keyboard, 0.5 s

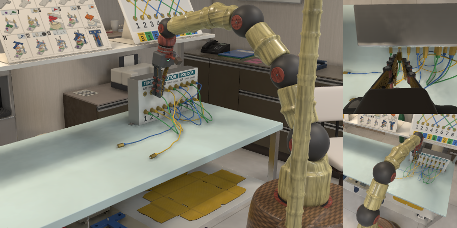R -50 499 1880, -14 98 12, 67 0 74, 13. Base. Camera 1467, 0 30 95, 100 0 0

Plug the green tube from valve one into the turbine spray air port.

> a5 f1 w3 x13
